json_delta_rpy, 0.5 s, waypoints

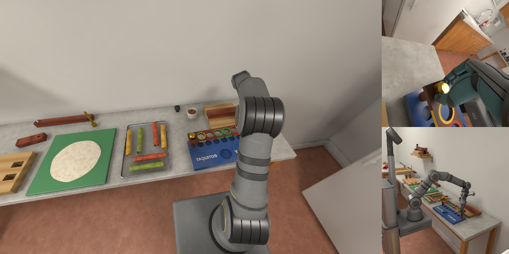R 415 -212 106, 0 0 -100, -82 -57 0, 19, tips 10 21 104, 13 54 105, 3 53 105. Base. Head -10 50. Camera 16 144 630, 63 -11 -77, -17 -99 0

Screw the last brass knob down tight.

{"arm": {"position": {"x": -0.6, "y": 1.8, "z": -0.1}, "rotation": {"roll": -0.1, "pitch": 0.0, "yaw": -28.9}, "grip": 0.02, "thumb": {"thumb_x": 9.2, "thumb_y": 28.7, "thumb_z": -11.1}, "index": {"index_x": 3.3, "index_y": -22.2, "index_z": -8.6}, "middle": {"middle_x": 0.7, "middle_y": -8.5, "middle_z": -3.3}}, "base": {"forward": 0.0, "left": -0.1, "turn_left": 0.0}, "head": {"pan": 0.1, "tilt": 0.0}}
